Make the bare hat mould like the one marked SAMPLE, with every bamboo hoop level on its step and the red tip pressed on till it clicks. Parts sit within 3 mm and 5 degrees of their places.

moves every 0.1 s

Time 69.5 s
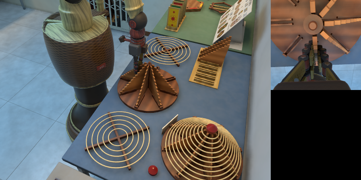C547 R501681450500600500460500408005e468514472

R499501500
hold
hold
R499499500500500500518
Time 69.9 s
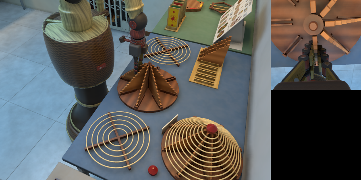C547 R501681450500600499460499408005e469514472

hold
hold
hold
hold
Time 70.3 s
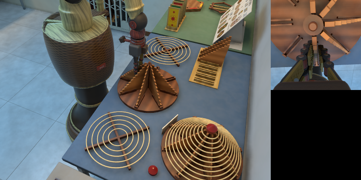C547 R501681450500600499460499408015e469514472

hold
R498498500
hold
hold
hold
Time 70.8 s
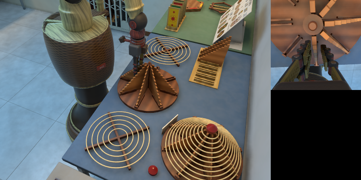C547 R501681450500600499460499408024e469514472

hold
R499487500
R499473500
R499457500
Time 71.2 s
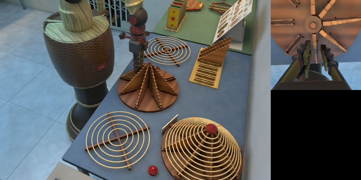C547 R501674450500600499460499408024e465511474

R499448501
R506445503
R514451506
R526467510
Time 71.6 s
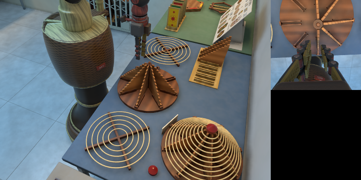C547 R505653452500600499460499408024e452500484

R538483513
R548494516
R552497519
R553498521
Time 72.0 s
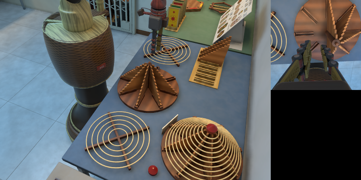C547 R525651459499600498460498408024e461502486

R553498521
R554498521
R554499520
R555499520
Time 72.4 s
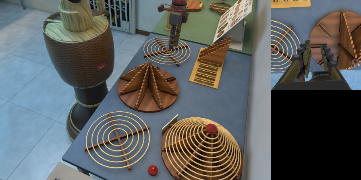C547 R548651467499600498460498408024e475507488

R554499520
R554498520
R554498520
R554498520
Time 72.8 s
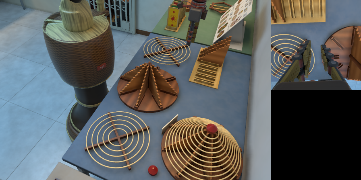C547 R571651475499600499460498408024e489515490

R554498520
R554498520
R553499520
R553501520
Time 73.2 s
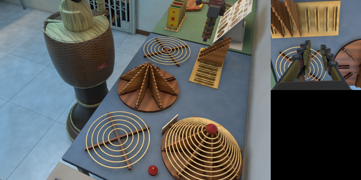C547 R594651484499600499460498408024e503526494

R552505520
R548515518
R542524516
R529526511
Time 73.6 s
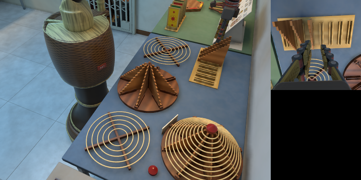C547 R614659491498600499460498408024e517543497

R518520507
R506510503
R500502501
hold
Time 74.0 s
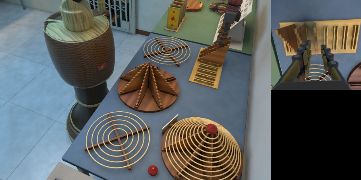C547 R618664492499600499460499408024e521550498

hold
hold
hold
R499505500500500499500
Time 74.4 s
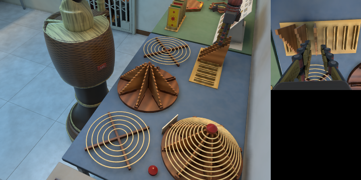C547 R618664492500600499460499408024e521550498

R499512500
R498521500
R498524500
R498527500
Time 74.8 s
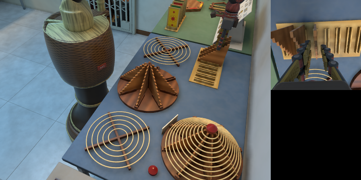C547 R618674492500600499460499408024e523555498

R498527500501500499500
R498523500
R498517500
R499507500
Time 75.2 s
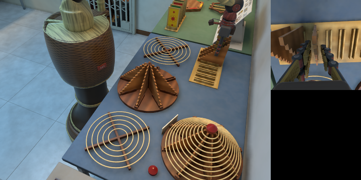C547 R618683492500600500460500408024e525560497

R498501500
R498498500
R498498500500500500476
hold
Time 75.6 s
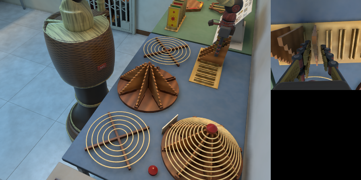C547 R618683492500600500460500408024e525561497

hold
hold
hold
hold
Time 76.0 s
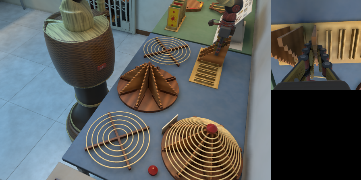C547 R618683492500600500460500408006e525561497

hold
hold
hold
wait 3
R497497501
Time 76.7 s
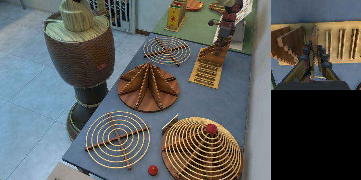C547 R618683492500600500460500408005e525561497

hold
hold
R498497500
hold
R499496500
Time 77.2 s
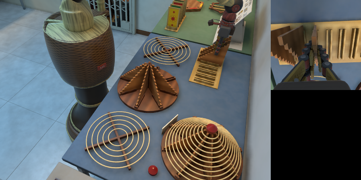C547 R617683492500600500460500408005e525560497

R498488500
R497477500
R495468499500501500500
R492464499500502500500
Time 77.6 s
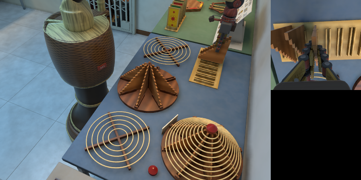C547 R617676492501600500459500409005e523555497

R487459498500503500500
R481455496500503500500
R471455493500505501500
R462460491500507501500
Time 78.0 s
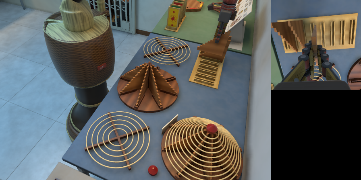C547 R610659490501600500455500411005e514540497

R454472489500509501500
R448484488500511501500
R445494487500511501500
R444497487500511501500
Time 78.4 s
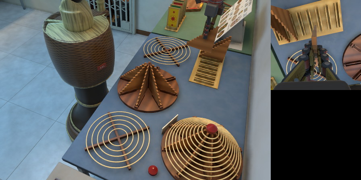C547 R590652486502600500443501418005e500524495

R444499487500511501500
R444499487500511501500
R444498487500511501500
R444498487500511501500
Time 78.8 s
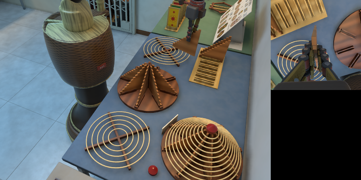C547 R567652480502600500430501428005e486514493

R444498488500511501500
R444498487500511501500
R445498487499511501500
R445499487499511501500
